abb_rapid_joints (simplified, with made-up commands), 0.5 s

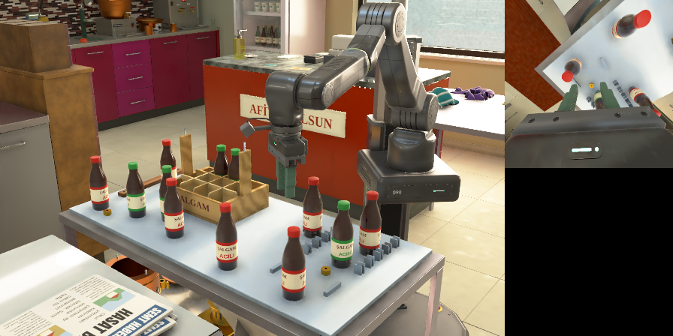R joints 37 54 45 0 80 39, 558 -453 257, 0 0 -100, -97 -25 0, 43. Torso joints 499. Base. Camera 1703 -574 724, -94 4 -34, 5 100 -2
MoveAbsJ [36.7,54.4,45.1,-0.1,80.5,39.0], v10, fine, tool0;
g_MoveTo 42.8;
Set_torso [499.3];
Set_base [0.0,0.0,0.0];

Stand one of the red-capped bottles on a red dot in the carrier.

MoveAbsJ [33.1,61.9,37.2,-0.2,80.8,39.3], v150, fine, tool0;
Set_base [-0.1,0.0,0.0];
